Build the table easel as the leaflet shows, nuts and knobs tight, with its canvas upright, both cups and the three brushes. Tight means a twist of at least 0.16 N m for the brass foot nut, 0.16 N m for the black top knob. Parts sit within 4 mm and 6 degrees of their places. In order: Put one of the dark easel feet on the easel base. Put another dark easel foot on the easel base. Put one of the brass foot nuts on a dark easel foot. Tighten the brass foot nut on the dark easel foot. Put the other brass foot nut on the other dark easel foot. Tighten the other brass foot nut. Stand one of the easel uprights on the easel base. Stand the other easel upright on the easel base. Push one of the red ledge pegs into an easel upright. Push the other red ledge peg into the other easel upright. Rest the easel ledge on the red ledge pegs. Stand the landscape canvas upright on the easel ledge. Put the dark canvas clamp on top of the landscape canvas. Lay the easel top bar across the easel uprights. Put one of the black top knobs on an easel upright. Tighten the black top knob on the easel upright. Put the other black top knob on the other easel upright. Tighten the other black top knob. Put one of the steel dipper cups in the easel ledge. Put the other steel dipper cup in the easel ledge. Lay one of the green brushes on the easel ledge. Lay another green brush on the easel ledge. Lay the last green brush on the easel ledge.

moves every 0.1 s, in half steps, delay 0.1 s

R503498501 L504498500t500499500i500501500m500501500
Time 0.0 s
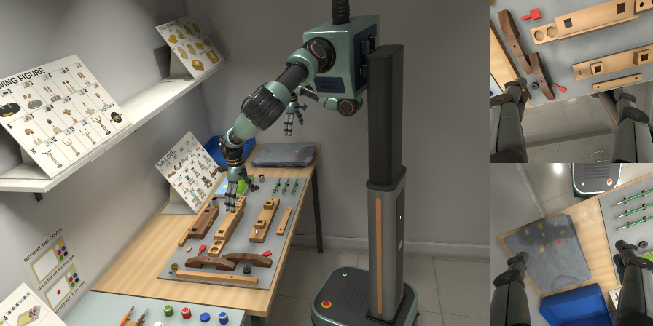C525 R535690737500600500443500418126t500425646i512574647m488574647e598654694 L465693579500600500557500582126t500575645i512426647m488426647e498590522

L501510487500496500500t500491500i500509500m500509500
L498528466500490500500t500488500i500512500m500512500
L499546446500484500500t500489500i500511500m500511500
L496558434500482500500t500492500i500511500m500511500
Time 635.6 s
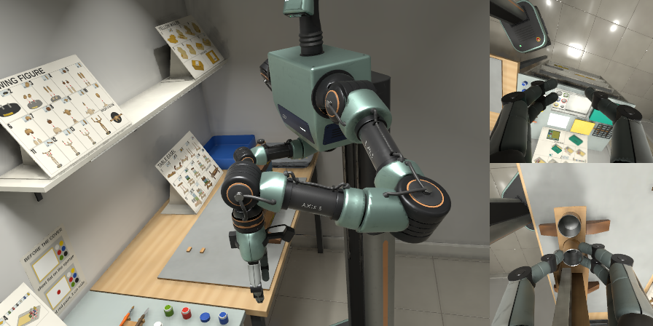C525 R476709582503599510405500530020t500481645i512519646m488518646e551650599 L483645405500600500495499400040t500529645i512471647m488472646e559608404

R502502506500508500500
R502502506500508500500
R504500505
R503500503
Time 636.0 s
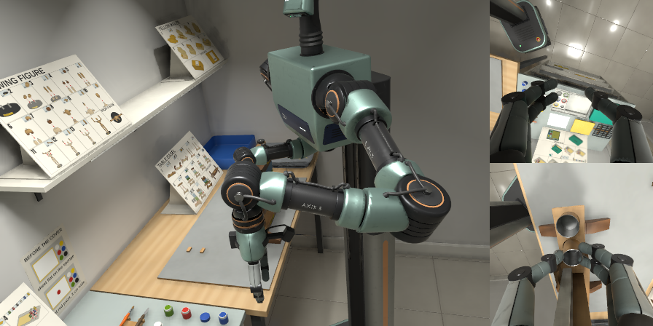C525 R476710583503599510406500534020t500481645i512519646m488518646e551650599 L483645405500600500495499400040t500529645i512471647m488472646e559608404

hold
R503500501
R503500501
R501500502497494499500
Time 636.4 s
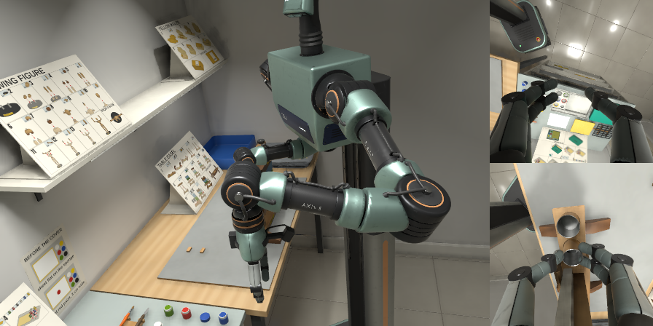C525 R476710582503599510406500534020t500481645i512519646m488518646e551650599 L483644405500600499495499400040t500529645i512471647m488472646e559608404

R499500503498484501500
R497500503500484500500
hold
R500498504500498500500
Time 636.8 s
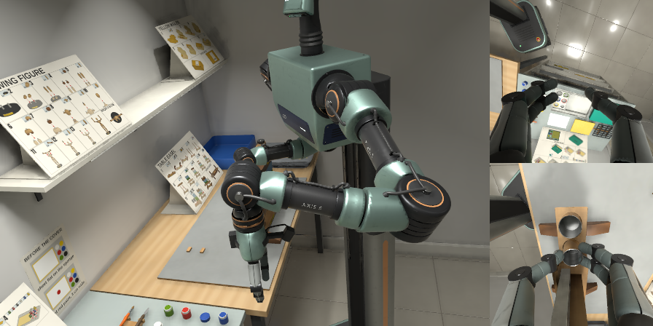C525 R476710582503600509403500526020t500481645i512519646m488518646e551650599 L483644406500600499495499400040t500529645i512471647m488472646e559608404

R501498506
hold
R502500506
R504500505500504500500
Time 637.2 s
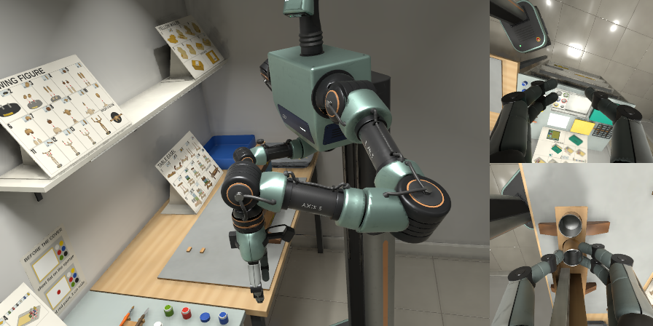C525 R476710583503600509403500526020t500481645i512519646m488518646e551650600 L483644405500600499495499400040t500529645i512471647m488472646e559608404

R503500503500508500500
R503500501500508500500
hold
hold
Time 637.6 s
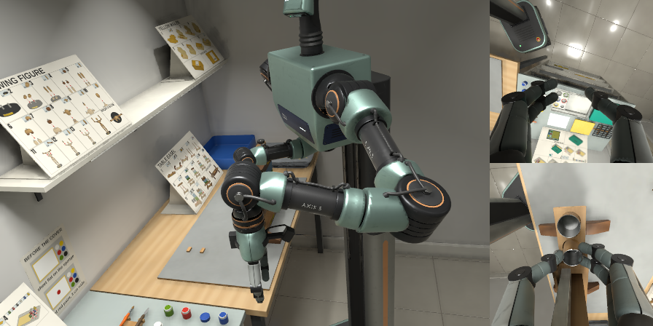C525 R476710583503600509405500530020t500481645i512519646m488518646e551650600 L483644405500600499495499400040t500529645i512471647m488472646e559608404

hold
R502500504
R502504504498500501500
hold
hold
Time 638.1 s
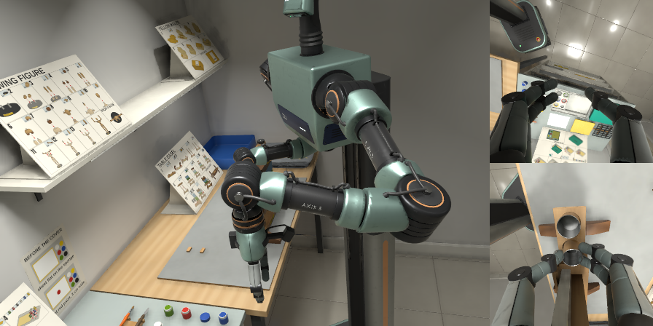C525 R476710583503600509405500530020t500481645i512519646m488518646e551650600 L483644405500600499495499400040t500529645i512471647m488472646e559608404

R502500504
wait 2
R502504504
R502508504
R502506504
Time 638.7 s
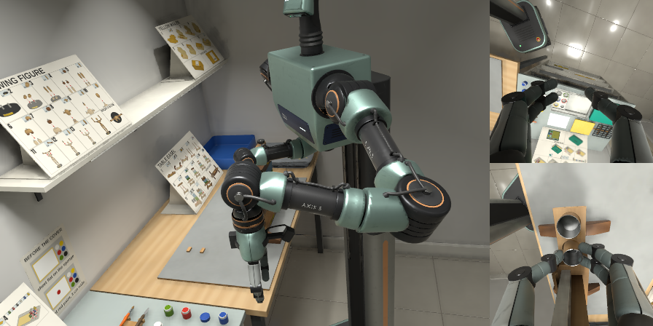C525 R476711583503600509405500530020t500481645i512519646m488518646e551650601 L483645405500600499495499400040t500529645i512471647m488472646e559608404

hold
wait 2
Rt500506498i500495499m500495499
Rt500501500i500499500m500499500
Rt500499500i500501500m500501500
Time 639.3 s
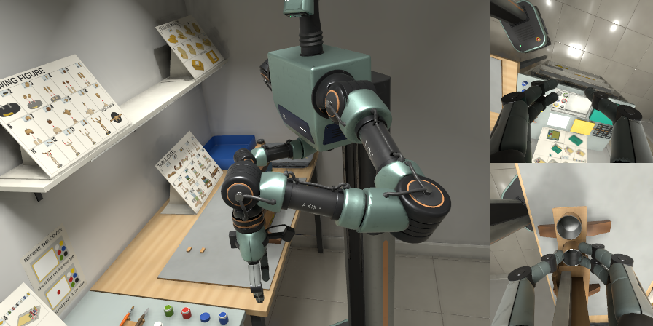C525 R476712583503600509405500530021t500481645i512519646m488518646e551650601 L483644405500600499495499400040t500529645i512471647m488472646e559608404

Rt500498500i500503500m500502500
R502502504t500497500i500504500m500504500
Rt500495500i500506500m500507500
Rt500492500i500508500m500508500
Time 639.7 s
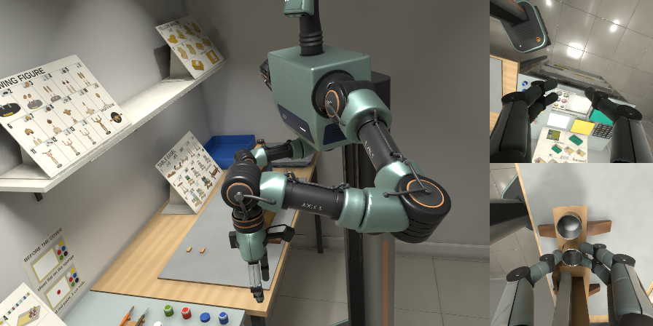C525 R476712583503600509405500530025t500478645i512521646m488520646e551650601 L483644405500600499495499400040t500529645i512471647m488472646e559608404

Rt500494500i500509500
Ri500508500m500504500
Ri500503500
R501492502i500499500
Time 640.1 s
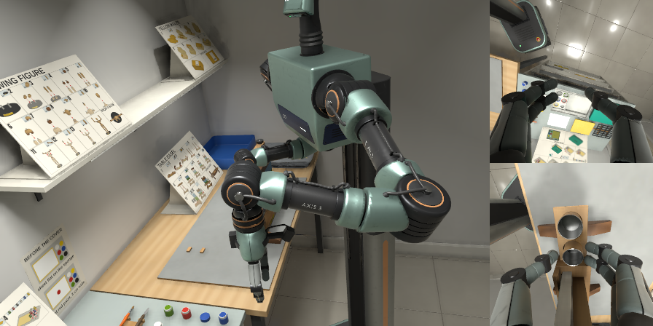C525 R476712583503600509405500530041t500471645i512531646m488528646e551650601 L483644405500600499495499400040t500529645i512471647m488472646e559608404

R501470502
R497446503498502501500t500504500i500495500m500495500
R483428505499508507500
R465424509499516513500t500504500i500496500
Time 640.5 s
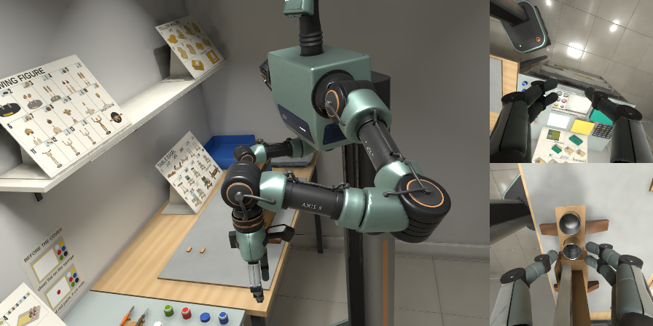C525 R476706583503600508405500531040t500471645i512529646m488528646e550650601 L483644405500600499495499400040t500529645i512471647m488472646e559608404

R448438511497522519500t500504500i500496500m500496500
R438454512497526523500i500496500
R434462513498528525500i500496500
R433462511498528525500t500503500i500498500m500498500
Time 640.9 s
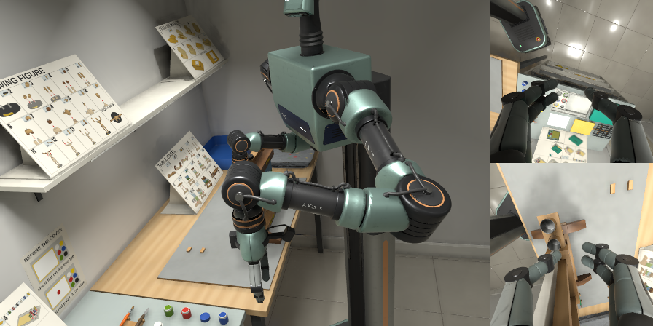C525 R465693584491599507411488544029t500477645i512524646m488522646e543652608 L483644405500600499495499400040t500529645i512471647m488472646e559608404

R436462512498528525500t500500501i500500501m500499500
R438464512498528525500t500502500i500499500m500499500
R435462511498528525500t500499500i500499500
R435462511498528525500i500499500
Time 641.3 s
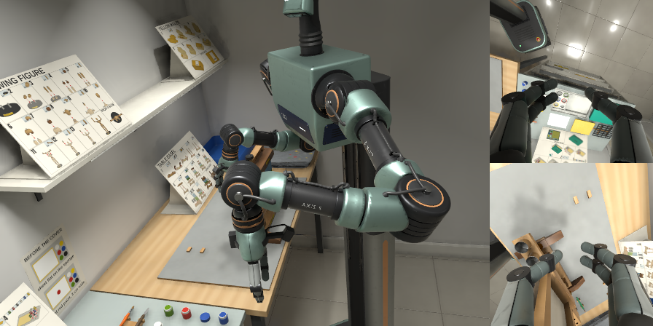C525 R451685586475596509426474562026t500478646i512522647m488521646e534654613 L483644406500600499495499400040t500529645i512471647m488472646e559608404

R435464511498526525500t500499500
R435464511498526527500
R433462511497528528500m500501500
R438462512498528525500
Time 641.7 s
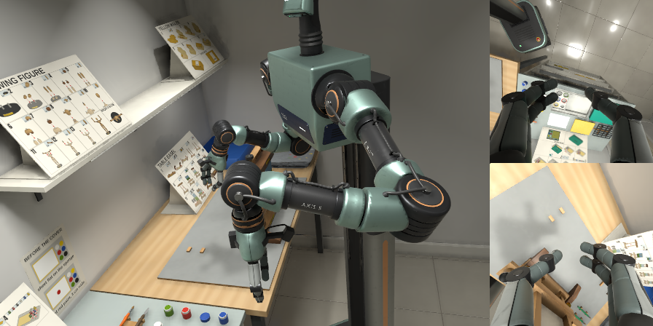C525 R436677588460590514445464575026t500478645i512521647m488520646e525656611 L483644406500600499495499400040t500529645i512471647m488472646e559608403

R443466509499524522500
R451472508498520520500
R474484505498512512500
hold
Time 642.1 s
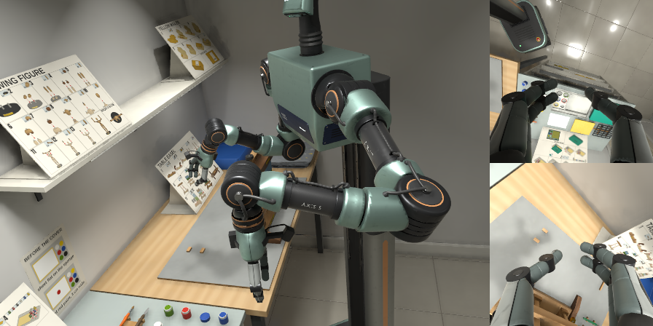C525 R423670590449583521466458584027t500478645i512521647m488521646e518657607 L483644406500600499495499400040t500529645i512471647m488472646e559608403

hold
hold
hold
hold
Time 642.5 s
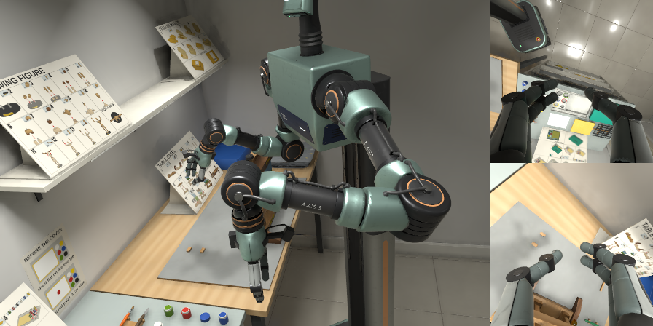C525 R422669590448582522468457585027t500478645i512521647m488521646e517658606 L483644406500600499495499400040t500529645i512471647m488472646e560608403

R503500503
hold
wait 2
B500499497
B500498490
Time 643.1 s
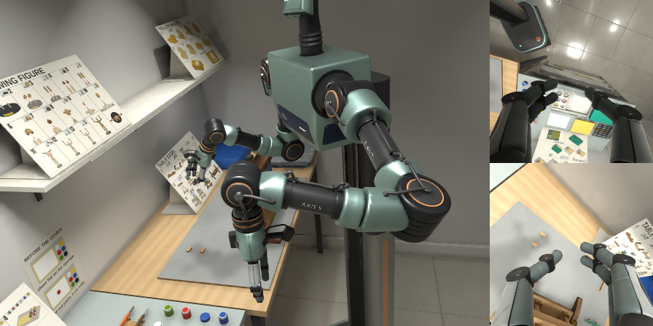C525 R422670590448582522468457585027t500478645i512521647m488521646e518658606 L483644406500600499495499400040t500529645i512471647m488472646e560608403

B500496480
B499494470
B499493461
B499491452
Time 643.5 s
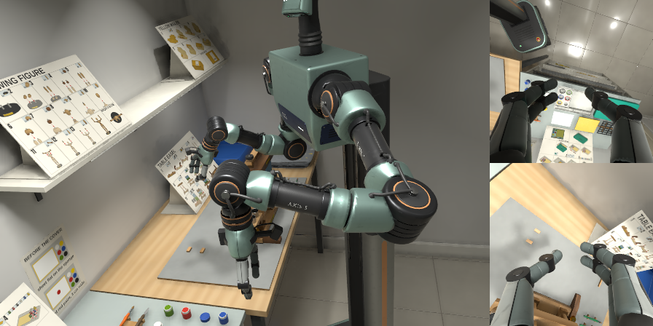C525 R425669598449582525473457586027t500478645i512521647m488521646e521658609 L476645410500600500490500401040t500529645i512471647m488472646e552608405

B499489444
B498488437
B498487431
B498486427
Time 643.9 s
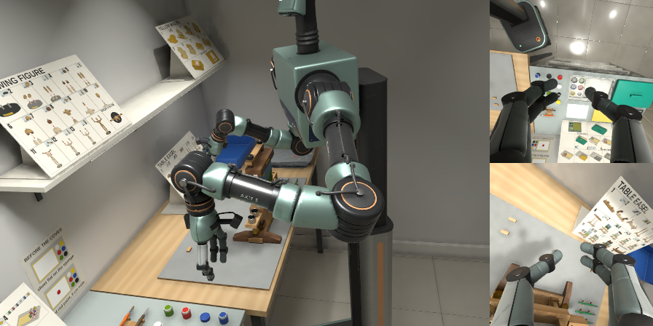C525 R435670622454582533487457590027t500478645i512521647m488521646e532658617 L455645428500600500474500404040t500529645i512471647m488472646e529608410

B497485421
B497485420
B497484416
B498484417
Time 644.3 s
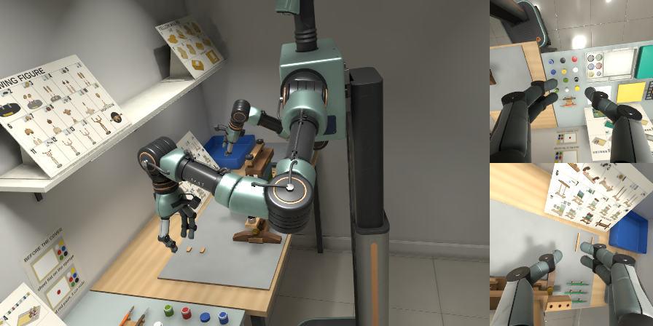C525 R459670655464582543510457590027t500478645i512521647m488521646e554658627 L429644463500600500450500413040t500529645i512471647m488472646e493608429

B498484417
B498485420
B497485421
B497486426
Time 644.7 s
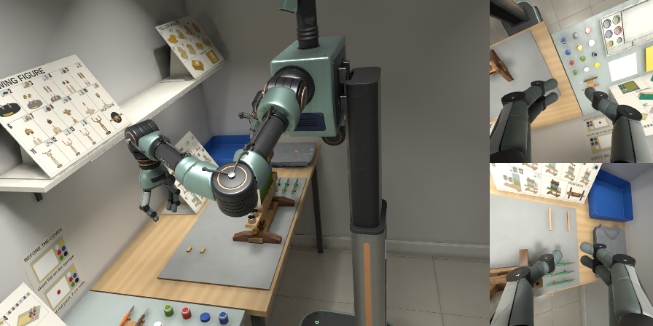C525 R489670680475583551531458585027t500478645i512521647m488521646e574658629 L414644500500600500431499428040t500529645i512471647m488472646e468608452

B498487432
B499489438
B499490446
B499491453
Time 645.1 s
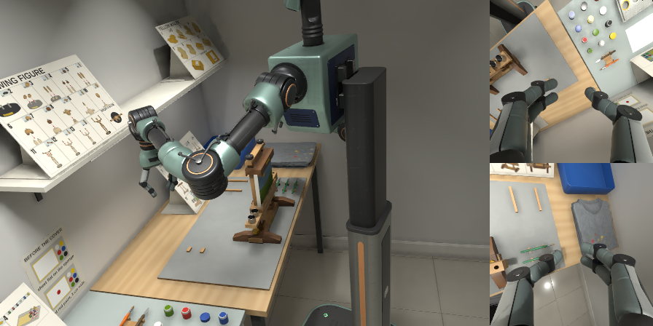C525 R517670694485582555547458577027t500478645i512521647m488521646e589657628 L409644533499600500418499443040t500529645i512471647m488472646e452608473

B499493463
B499495471
B499496482
B500498491
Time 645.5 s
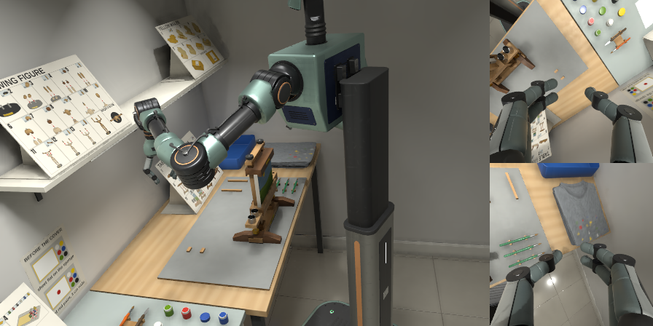C525 R532670699491583556555458572027t500478645i512521647m488521646e597658627 L408644550499600500413499451040t500529645i512471647m488472646e446608484

hold
hold
hold
hold
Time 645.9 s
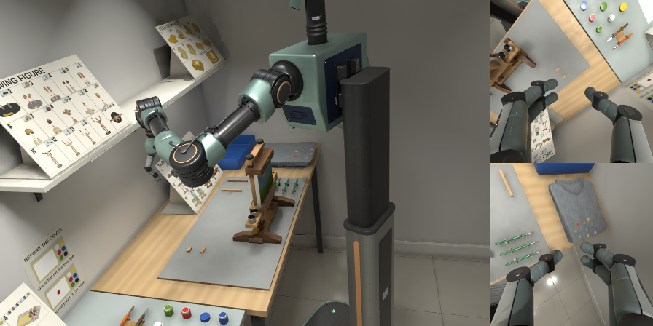C525 R533670699491582556556457571027t500478645i512521647m488521646e597658627 L408644551499600500412499452040t500529645i512471647m488472646e446608485

hold
hold
R499516494494512502500
R494534487490522507500
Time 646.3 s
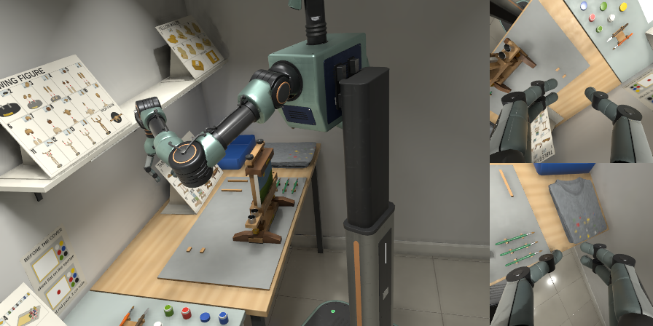C525 R533670699491582556556457571027t500478645i512521647m488521646e597658627 L408644551499600500412499452040t500529645i512471647m488472646e446608485

R492544482488530507500
R491548480486532508500
R491548480484534509500
R494550481484534509500
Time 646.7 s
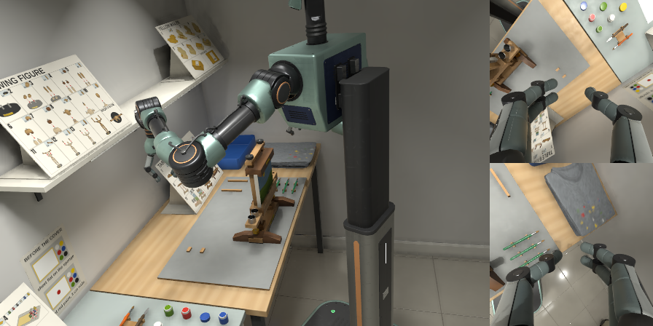C525 R531678696498587550571466562027t500478645i512521647m488521646e590659620 L408645551499600500412499452040t500529645i512471647m488472646e446608485

R495550483486534508500
R495548483486532508500
R494548481484532509500
R494550481484534509500
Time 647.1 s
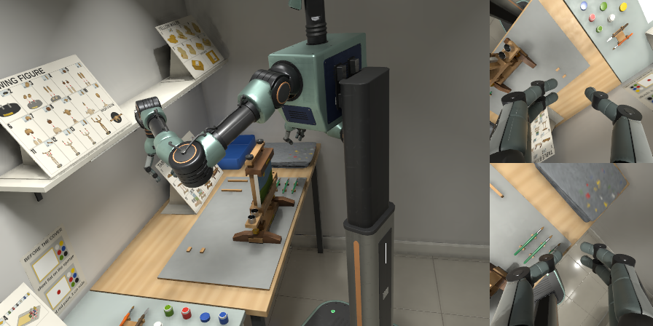C525 R530689692504592540586477546027t500478645i512521647m488521646e585659618 L408644551499600500412499452040t500529645i512471647m488472646e446608485

R494548481486534508500
R492548482487532510500
R494550481485532511500
R495548483484532509500
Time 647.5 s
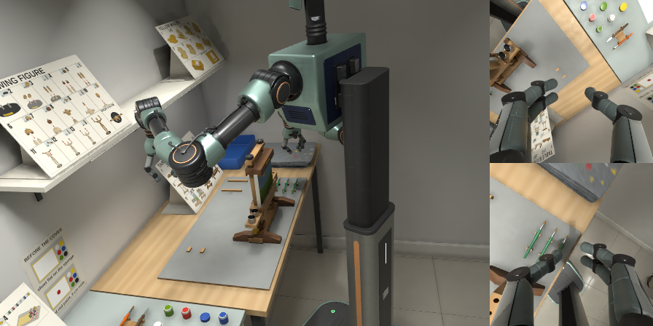C525 R527701687506596527597487523027t500478645i512521647m488521646e583659619 L408644551499600500412499452040t500529645i512471647m488472646e446608485

R495550483484534509500
R495550483486534508500
R494550481486534508500
R494550481484534509500
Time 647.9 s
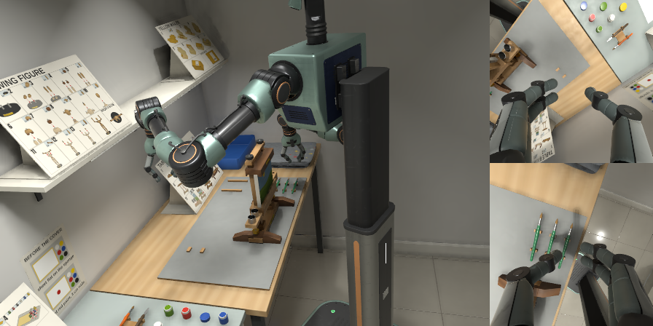C525 R526712683506599515600494499027t500478645i512521647m488521646e582659622 L408644551499600500412499452040t500529645i512471647m488472646e446608485

R495548483485532511500
R495550483487532510500
R496550485488526507500
R497548488492520506500
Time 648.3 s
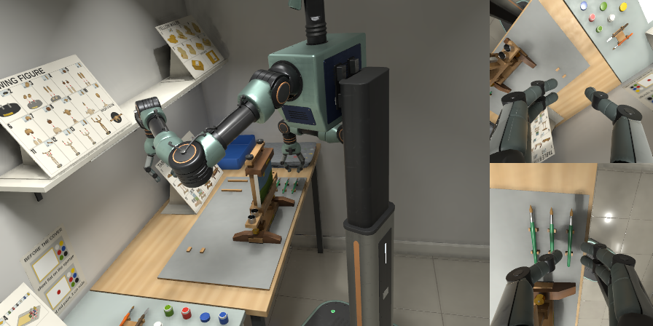C525 R524722679502600505598499478027t500478645i512521647m488521646e583659624 L408644551499600500412499452040t500529645i512471647m488472646e446608485

R500530496495510504500
hold
hold
hold
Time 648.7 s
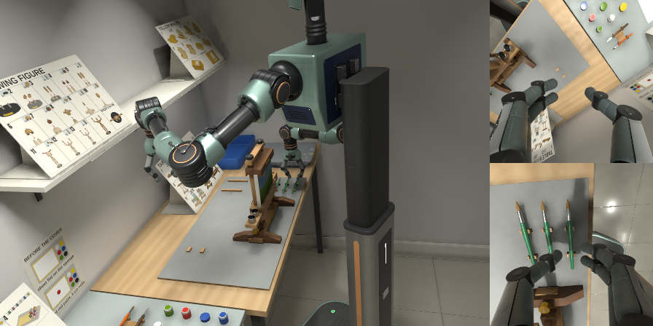C525 R523729678500600501595500470027t500478645i512521647m488521646e583659625 L408644551499600500412499452040t500529645i512471647m488472646e446608485

hold
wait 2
R500518500
R500538500
R500546500
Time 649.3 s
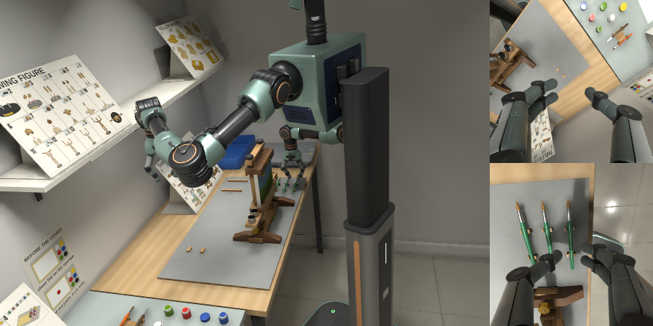C525 R523730678500600501595500470027t500478645i512521647m488521646e583659625 L408644551499600500412499452040t500529645i512471647m488472646e446608485

R502544499
R502536499
R502524499
R502512499
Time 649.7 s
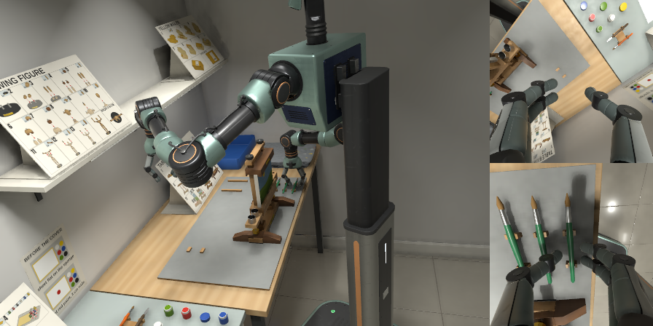C525 R523739678500600501595500470027t500478645i512521647m488521646e580659626 L408644551499600500412499452040t500529645i512471647m488472646e446608485

hold
hold
Rt500504500i500496500m500496500
Rt500505500i500495500m500495500
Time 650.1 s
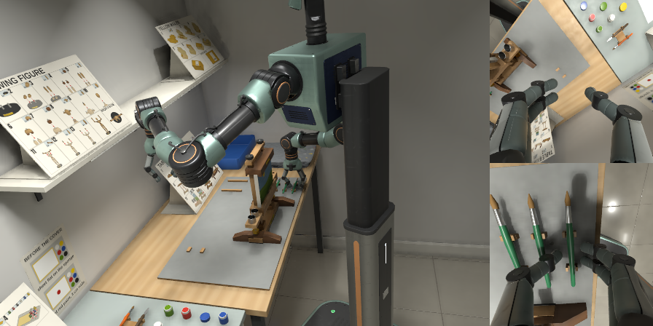C525 R523741677500600501595500470027t500478645i512521647m488521646e580659626 L408644551499600500412499452040t500529645i512471647m488472646e446608485

Rt500505500i500495500
Rt500505500i500495500m500495500
Rt500505500i500495500m500495500
Rt500505500i500495500m500495500
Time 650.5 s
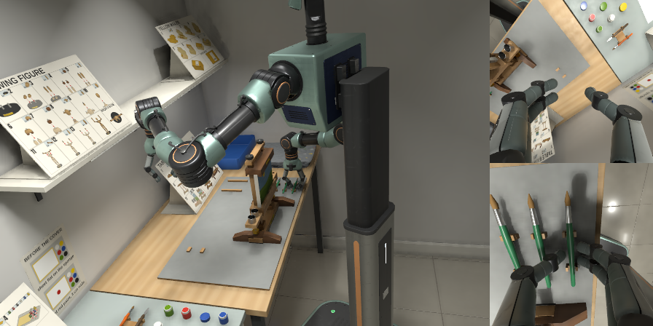C525 R523741677500600501595500470015t500484645i512515647m488516646e580659626 L408644551499600500412499452040t500529645i512471647m488472646e446608485

Rt500505500i500495500m500495500
Rt500505500i500495500m500495500
Rt500500499i500499500m500498500
Rt500508496i500494497m500494497
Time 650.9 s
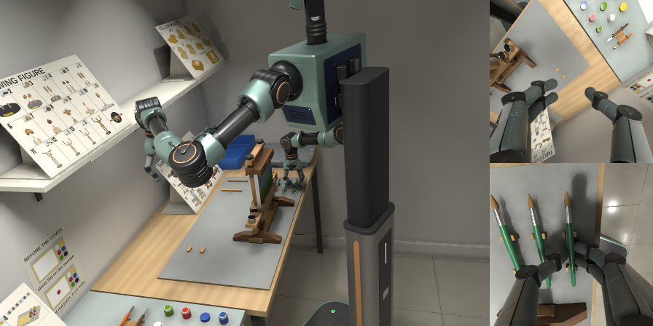C525 R523741677500600501595500470007t500488646i512512647m488512647e580659626 L408644551499600500412499452040t500529645i512471647m488472646e446608485

Rt500517491i500487494m500488494
Rt500523488i500482492m500483492
Ri500483492
hold
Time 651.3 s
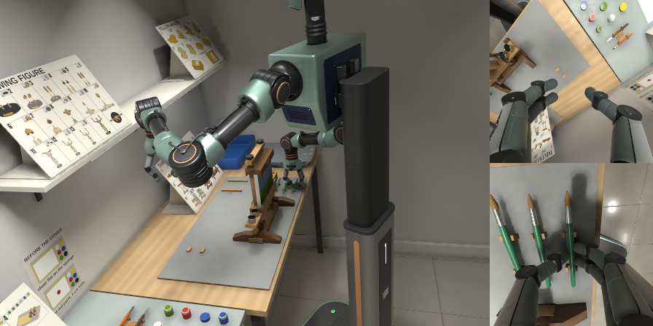C525 R523741677500600501595500470004t500489645i512510646m488510646e580659626 L408644551499600500412499452040t500529645i512471647m488472646e446608485

hold
R503472501
R503446501500498500500
R498434494505490507500
R495434489511482515500
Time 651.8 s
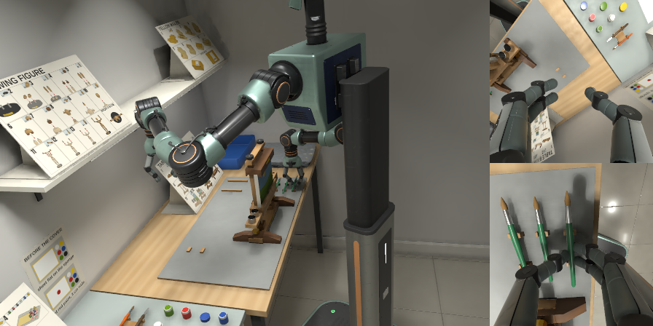C525 R523736678500600501595500470004t500489645i512510646m488510646e581659626 L408644551499600500412499452040t500529645i512471647m488472646e446608485

R495448483513476520500
R492462482514472522500
R490472482514472522500
R491474484515472524500
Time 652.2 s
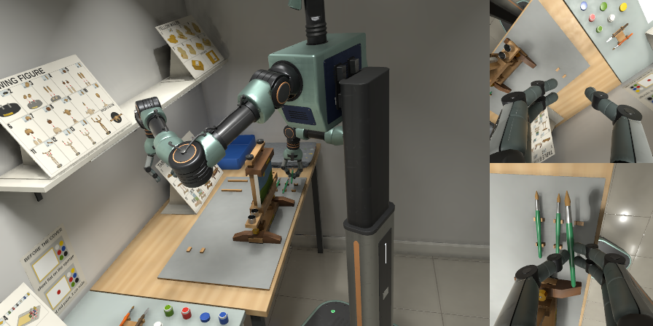C525 R520724674484598510598517490004t500489645i512510646m488510646e591658616 L408644551499600500412499452040t500529645i512471647m488472646e446608485

R493476483515474524500
R494476485515474524500
R493474483515472524500
R493474483515472524500
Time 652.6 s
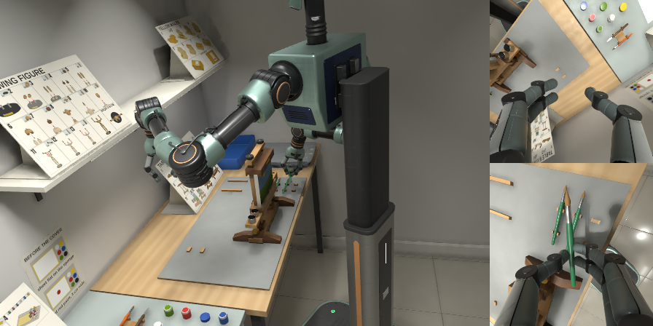C525 R518719671465592515594534511004t500489645i512510646m488510646e600656610 L408644551499600500412499452040t500529645i512471647m488472646e446608485

R493476483515472524500
R491476484515474524500
R491476484513474525500
R491476484513472525500
